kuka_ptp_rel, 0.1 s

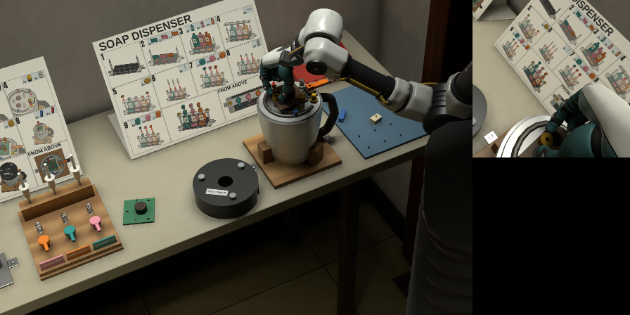R joints 12 16 114 2 -90 34, 475 -330 1007, 5 10 -99, 87 -49 0, 8, tips 14 32 124, 16 64 125, 7 45 63, -10 42 56, -22 41 51. Torso joints 452. Base. Camera 206 1011 2150, 19 -69 -70, -98 -20 -7

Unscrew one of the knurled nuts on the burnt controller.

PTP_REL {A1 2.41, A2 -3.88, A3 -3.89, A4 -9.27, A5 -2.71, A6 8.09}
GRIP(7.5)
